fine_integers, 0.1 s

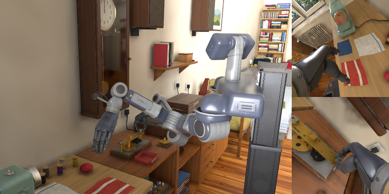R 578 -360 103, 0 0 -100, 100 1 0, 19, tips 15 28 124, 24 61 126, 6 63 125, -9 40 59, -21 39 53. L 533 210 248, 12 -11 -99, 3 -99 11, 96, tips 15 12 123, 21 -106 124, 4 -106 125, -13 -107 122, -28 -104 102. Base. Camera -1 1128 709, 34 -91 -24, -94 -35 2
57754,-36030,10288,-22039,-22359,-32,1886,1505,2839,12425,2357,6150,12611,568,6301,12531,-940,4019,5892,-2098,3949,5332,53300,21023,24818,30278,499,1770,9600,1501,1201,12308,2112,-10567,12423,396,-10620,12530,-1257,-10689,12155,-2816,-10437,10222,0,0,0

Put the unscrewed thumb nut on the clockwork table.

57780,-36183,10891,-22085,-22303,-21,437,1591,3754,12210,2311,5517,12443,599,5791,12330,-996,4076,5775,-2071,3985,5270,53296,20985,24828,30272,500,1768,9600,1501,1195,12310,2112,-10563,12425,396,-10616,12531,-1257,-10692,12153,-2816,-10436,10223,-8,14,0
